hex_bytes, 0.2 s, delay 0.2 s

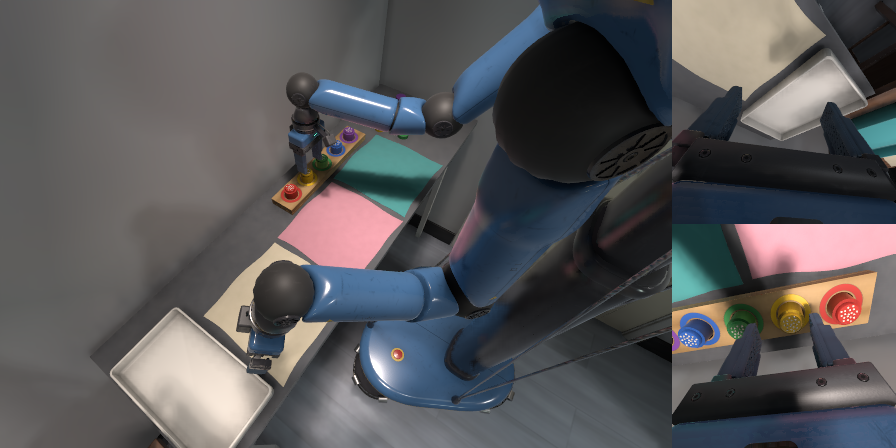R -80 656 661, 0 100 0, -58 -1 -82, 58. L -140 590 155, -32 95 0, -2 0 -100, 94. Base. Camera 748, -1 83 56, 100 1 0

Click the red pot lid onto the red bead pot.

8415E980A80080080061D800800800800800800000800800800
